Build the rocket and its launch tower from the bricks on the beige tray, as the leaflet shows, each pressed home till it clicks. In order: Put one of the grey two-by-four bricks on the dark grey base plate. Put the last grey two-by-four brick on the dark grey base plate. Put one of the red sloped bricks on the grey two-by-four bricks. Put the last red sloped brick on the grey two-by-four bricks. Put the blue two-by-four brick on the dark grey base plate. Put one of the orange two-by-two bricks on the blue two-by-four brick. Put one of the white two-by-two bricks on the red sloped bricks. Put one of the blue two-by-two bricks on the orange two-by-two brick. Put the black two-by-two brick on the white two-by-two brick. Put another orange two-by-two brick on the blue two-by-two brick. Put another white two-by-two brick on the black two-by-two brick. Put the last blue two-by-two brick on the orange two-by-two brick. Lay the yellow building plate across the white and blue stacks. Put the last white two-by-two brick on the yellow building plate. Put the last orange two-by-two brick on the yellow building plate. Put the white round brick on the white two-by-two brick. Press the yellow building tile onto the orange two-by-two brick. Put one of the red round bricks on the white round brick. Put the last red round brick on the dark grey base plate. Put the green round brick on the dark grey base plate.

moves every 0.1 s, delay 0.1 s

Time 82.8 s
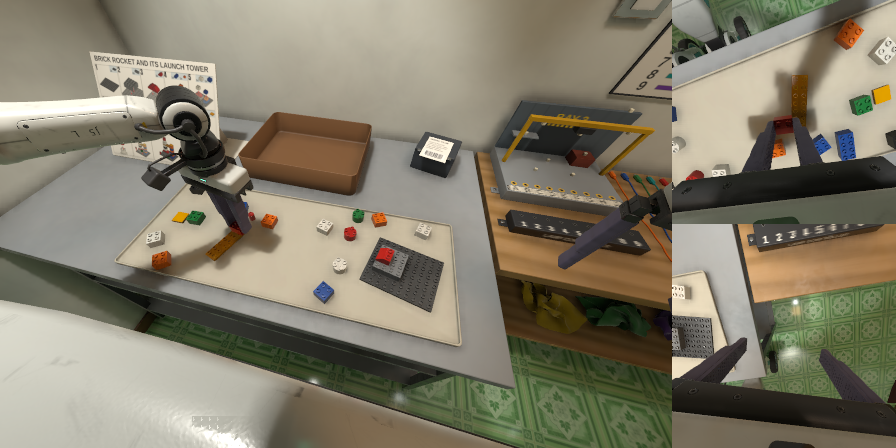C552 R607587288500600500586500448128e634540221 L448611332499600500414499550031e385534293 E514552

L551496488500526499500
L552496488500527499500
L552496488499527500500
L551496489499526500500
L551496489500526499500
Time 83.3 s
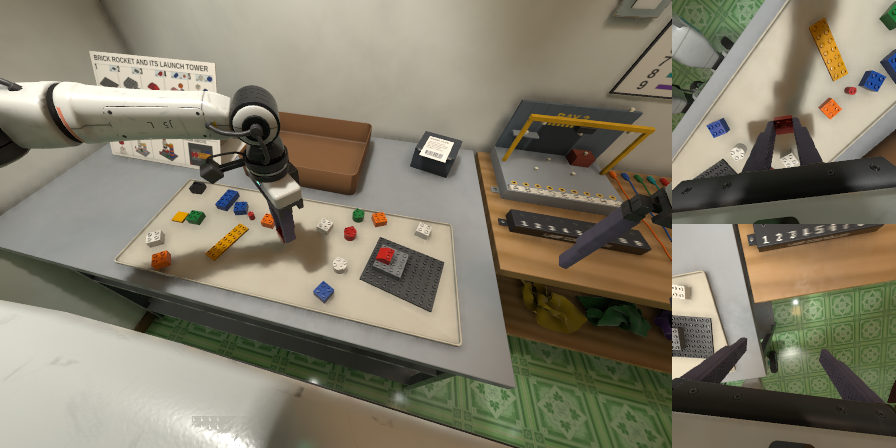C552 R607587288500600500586500448128e634540221 L476609326499600499449500586031e405532308 E514552

L551497488500526499500
L552496488500526499500
L552496489500526499500e548497512
L551496489500526499500e547495508
L551496488500526499500
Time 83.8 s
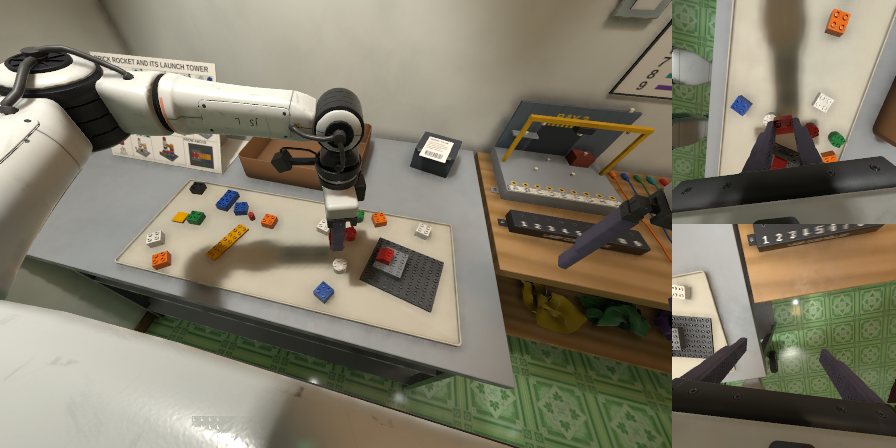C552 R607587288500600500586500448128e634540221 L502608320499600499492501600031e425533315 E514552

L551497488500526499500
L550498489500525499500
L547501489501524499500
L538505491501519499500
L525510495500511499500
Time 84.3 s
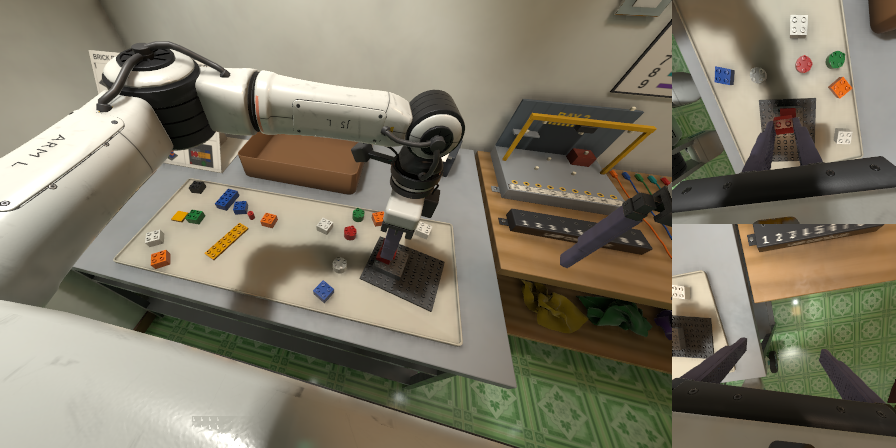C552 R607586288500600500586500448128e634540221 L530606313499600500541501591031e456532315 E514552

L513510498500505499500
L505506499
hold
hold
hold
hold
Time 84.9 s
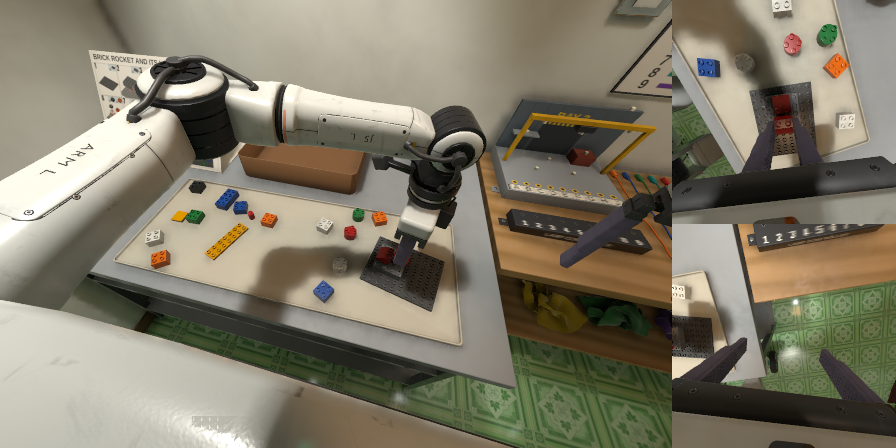C552 R607586288500600500586500448128e634540221 L534609313500600500545500589031e459534314 E514552

L500505501
L499509501
L499510500
L499508500
L499507500
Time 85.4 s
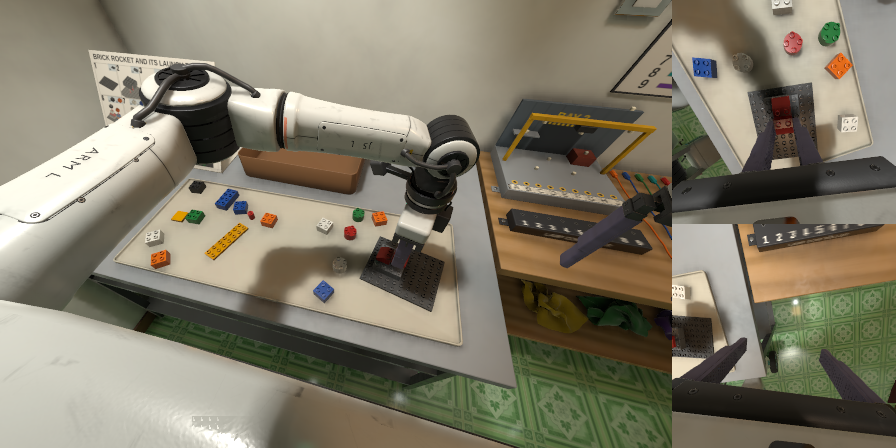C552 R607586288500600500586500448128e634540221 L534613313500600500545500589031e459536314 E514552

L500506501
L500504501
hold
hold
L499501500
L500501499
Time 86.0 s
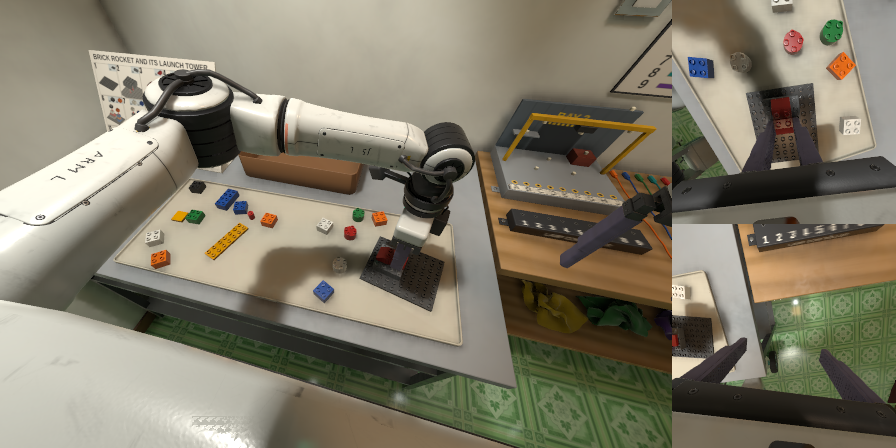C552 R607586288500600500586500448128e634540221 L533615313500600500545500589031e459537314 E514552

L500503499
L500508499
L499513499
L499512499
hold
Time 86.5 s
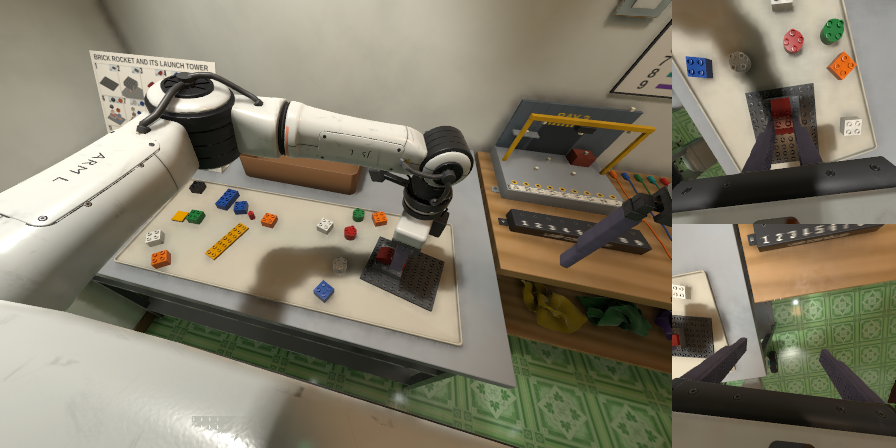C552 R607586288500600500586500448128e634540221 L534616314500600500545500589031e460537314 E514552

hold
L500505499
L500501499499500500514
L500499499
hold
hold
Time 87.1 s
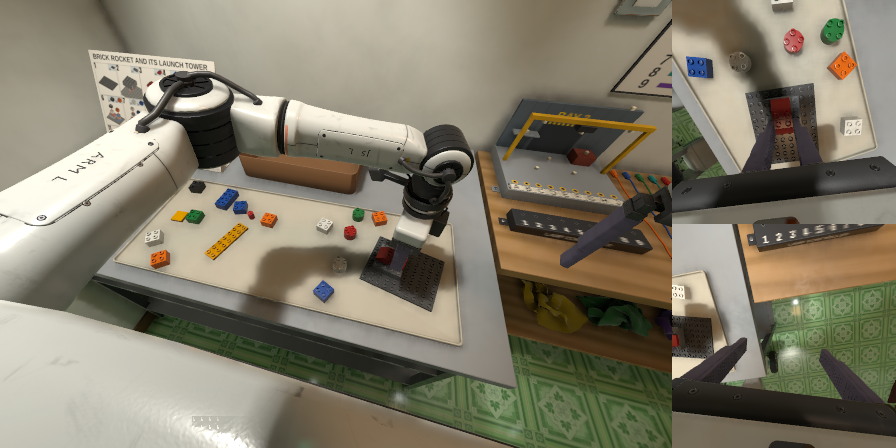C552 R607586288500600500586500448128e634540221 L533615313500600500545500589032e459537314 E514552

hold
L500500501
L499499501
L491492504
L481485509500500500536
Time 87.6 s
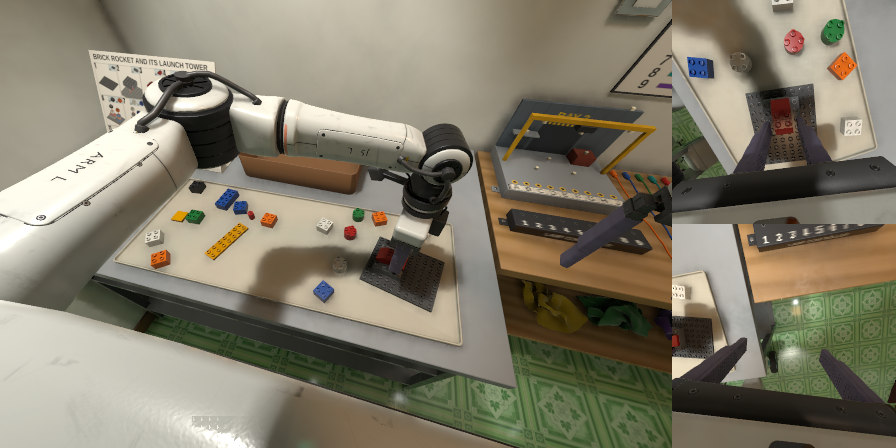C552 R607586288500600500586500448128e634540221 L532614314500600500545500589045e457536314 E514552

L467487516500499500500
L456493521500498500500
L449496525500498500500
L446498526500498501500
L446499526500498501500
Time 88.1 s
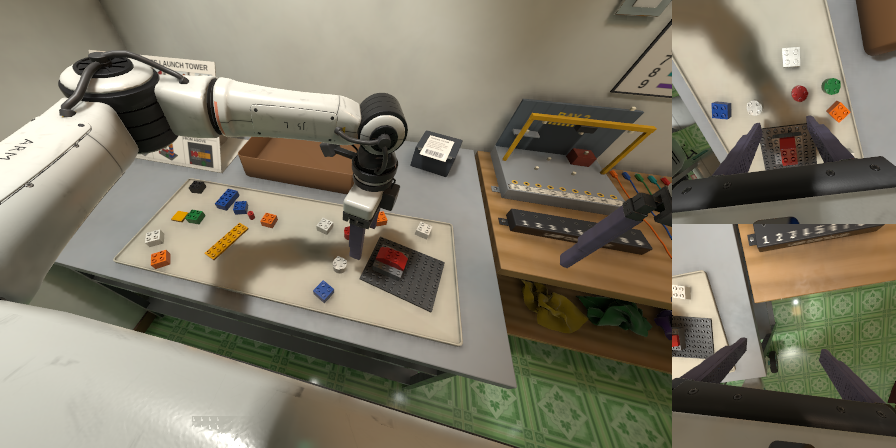C552 R607586288500600500586500448128e634540221 L508609325500600500542500591081e434534316 E514552

L446499526500498501500e454495493
L446499526500498501500
L446499525499498500500
L445499525499498500500
L446498526500497501500
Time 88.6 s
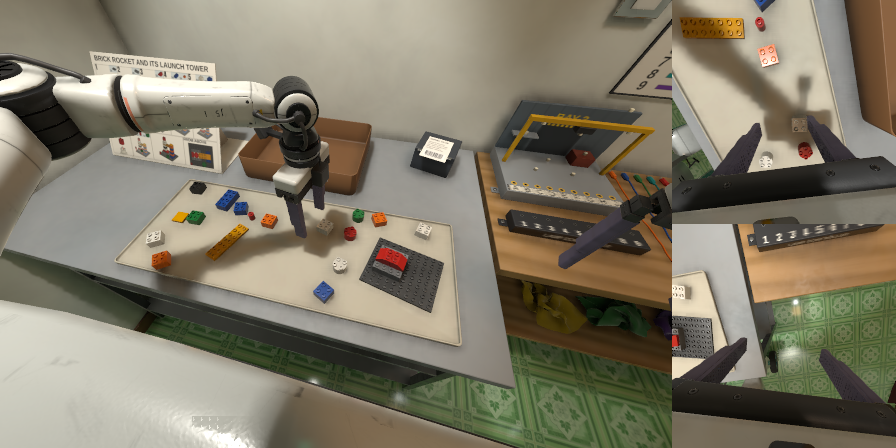C552 R607587288500600500586500448128e634540221 L478610339501600499539500592081e409534310 E514552

L446498526
L446498526500498501500
L446499526500497501500
L446499526e481498487
L446499526500498500500e483498488
